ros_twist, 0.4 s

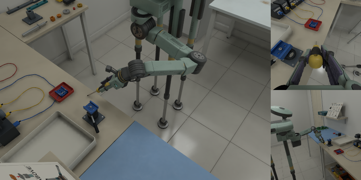R 627 73 119, 28 -65 -71, -92 -40 0, 31. Base. Camera 1116 716 1025, -48 -43 -76, -65 76 -1

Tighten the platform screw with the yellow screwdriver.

twist: {linear: {x: 0.020, y: -0.018, z: 0.142}, angular: {x: -0.06, y: 0.73, z: 0.87}}
gripper: {position: 0.022}
cmd_vel: {linear: {x: 0.000, y: 0.000}, angular: {z: 0.000}}
